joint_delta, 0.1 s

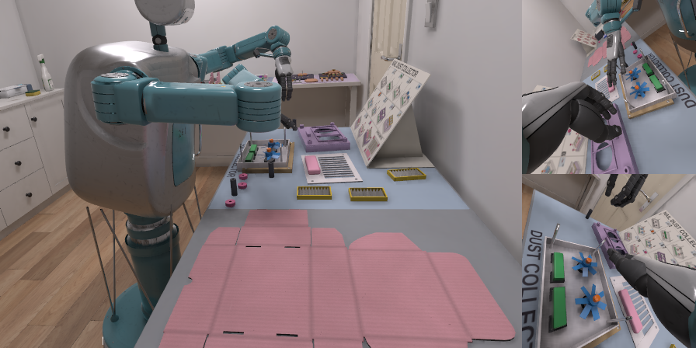R joints 101 8 -89 122 52 -80 71, 392 95 80, 0 0 -100, 71 71 0, 31, tips 61 100 77, 27 140 100, 4 151 104. L joints 87 86 -57 114 120 -77 -42, 431 335 167, 0 0 -100, -34 94 0, 22, tips 15 -28 125, 24 -66 126, 7 -66 125. Torso joints 170. Base. Camera 513 -970 418, -13 91 -39, 99 11 -6

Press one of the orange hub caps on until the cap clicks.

R500500500500500500500484t499488508i492466523m499465520 L500500500500500500500501t500500500i500500500m500500500 B500500500
